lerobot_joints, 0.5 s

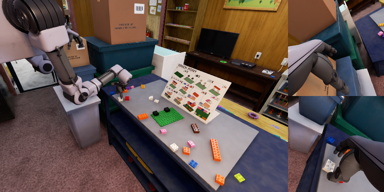R joints 8 -7 91 23 -77 -55, 484 -137 62, 0 0 -100, 59 80 0, 58, tips 15 10 124, 24 83 126, 5 83 125, -11 40 66, -27 38 59. L joints 20 2 131 2 -114 1, 470 275 352, 0 0 -100, -100 0 0, 96, tips 15 12 123, 26 -105 124, 5 -106 125, -16 -106 122, -40 -102 103. Torso joints 700. Base. Camera -218 -749 642, 73 42 -53, 52 -85 5
{"right_j1.pos": 8.3, "right_j2.pos": -7.2, "right_j3.pos": 90.6, "right_j4.pos": 22.7, "right_j5.pos": -76.8, "right_j6.pos": -54.8, "right_grip.pos": 60, "right_thumb_x.pos": 14.5, "right_thumb_y.pos": 10.4, "right_thumb_z.pos": 124.3, "right_index_x.pos": 23.8, "right_index_y.pos": 83.4, "right_index_z.pos": 125.7, "right_middle_x.pos": 5.0, "right_middle_y.pos": 83.1, "right_middle_z.pos": 125.2, "right_ring_x.pos": -11.3, "right_ring_y.pos": 40.2, "right_ring_z.pos": 66.1, "right_little_x.pos": -27.1, "right_little_y.pos": 37.9, "right_little_z.pos": 59.0, "left_j1.pos": 20.4, "left_j2.pos": 1.5, "left_j3.pos": 130.6, "left_j4.pos": 1.6, "left_j5.pos": -114.1, "left_j6.pos": 1.1, "left_grip.pos": 100, "left_thumb_x.pos": 15.0, "left_thumb_y.pos": 12.0, "left_thumb_z.pos": 123.1, "left_index_x.pos": 25.9, "left_index_y.pos": -105.4, "left_index_z.pos": 124.4, "left_middle_x.pos": 5.0, "left_middle_y.pos": -106.2, "left_middle_z.pos": 125.3, "left_ring_x.pos": -16.1, "left_ring_y.pos": -106.3, "left_ring_z.pos": 121.7, "left_little_x.pos": -39.7, "left_little_y.pos": -102.0, "left_little_z.pos": 103.2, "t1.pos": 700.3, "forward.pos": 0.0, "left.pos": 0.0, "turn_left.pos": 0.0}

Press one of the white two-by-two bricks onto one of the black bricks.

{"right_j1.pos": 8.5, "right_j2.pos": -6.7, "right_j3.pos": 85.5, "right_j4.pos": 23.7, "right_j5.pos": -72.0, "right_j6.pos": -56.5, "right_grip.pos": 42, "right_thumb_x.pos": 15.1, "right_thumb_y.pos": 19.5, "right_thumb_z.pos": 124.3, "right_index_x.pos": 22.9, "right_index_y.pos": 73.7, "right_index_z.pos": 125.7, "right_middle_x.pos": 5.0, "right_middle_y.pos": 73.2, "right_middle_z.pos": 125.3, "right_ring_x.pos": -11.6, "right_ring_y.pos": 40.8, "right_ring_z.pos": 65.6, "right_little_x.pos": -27.4, "right_little_y.pos": 37.8, "right_little_z.pos": 59.1, "left_j1.pos": 20.5, "left_j2.pos": 1.5, "left_j3.pos": 130.6, "left_j4.pos": 1.6, "left_j5.pos": -114.1, "left_j6.pos": 1.1, "left_grip.pos": 100, "left_thumb_x.pos": 15.0, "left_thumb_y.pos": 12.0, "left_thumb_z.pos": 123.1, "left_index_x.pos": 25.9, "left_index_y.pos": -105.4, "left_index_z.pos": 124.4, "left_middle_x.pos": 5.0, "left_middle_y.pos": -106.2, "left_middle_z.pos": 125.3, "left_ring_x.pos": -16.1, "left_ring_y.pos": -106.3, "left_ring_z.pos": 121.7, "left_little_x.pos": -39.7, "left_little_y.pos": -102.0, "left_little_z.pos": 103.2, "t1.pos": 700.3, "forward.pos": 0.0, "left.pos": 0.0, "turn_left.pos": 0.0}
